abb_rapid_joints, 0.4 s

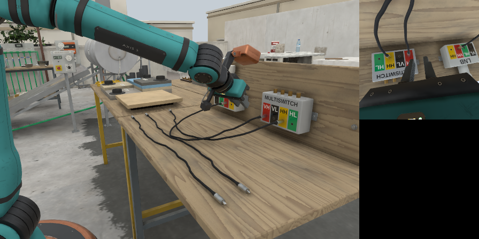R joints -5 1 111 53 32 -70, 781 153 127, 62 48 -62, -61 79 0, 23. Camera 525 -599 317, 6 95 -30, 100 -8 -3
MoveAbsJ [-4.6,1.1,111.1,53.0,32.5,-70.3], vmax, fine, tool0;
g_MoveTo 23.0;

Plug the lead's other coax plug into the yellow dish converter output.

MoveAbsJ [-10.6,0.4,112.7,58.7,43.3,-83.6], vmax, fine, tool0;
